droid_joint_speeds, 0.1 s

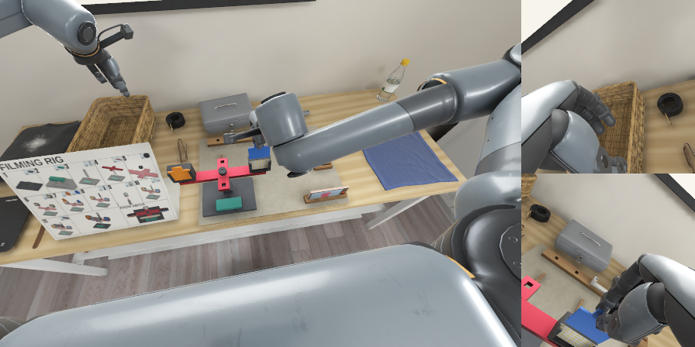R joints 81 68 -91 144 37 -79 105, 468 -67 293, 6 2 -100, 100 -2 6, 0, tips 17 38 123, 24 52 125, 6 53 124, -14 42 57. L joints 89 70 -83 76 -108 68 -120, 689 300 358, 0 0 -100, -87 -49 0, 40, tips 17 -18 123, 26 -75 124, 6 -75 125, -13 -40 67. Torso joints 721. Base. Head -10 58. Camera 118 -10 701, 52 -9 -85, -17 -98 0

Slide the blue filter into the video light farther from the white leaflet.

[0.00, -0.06, -0.02, -0.03, -0.02, -0.02, 0.01, 1.00, 0.000, 0.000, 0.000, 0.000, 0.000, 0.000, 0.000, 0.000, 0.000, 0.000, 0.000, 0.000, -0.03, 0.00, 0.00, -0.02, 0.00, -0.04, -0.01, 0.58, 0.000, 0.000, 0.000, 0.000, 0.000, 0.000, 0.000, 0.000, 0.000, 0.000, 0.000, 0.000, 0.010, 0.000, 0.000, 0.00, 0.00, 0.00]
